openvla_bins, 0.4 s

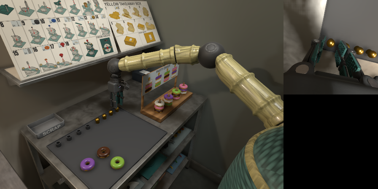R -150 51 1080, -4 87 49, -63 36 -69, 38. Base. Camera 647, 4 -87 -49

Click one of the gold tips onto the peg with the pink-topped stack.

128 139 135 128 128 128 85 128 128 128
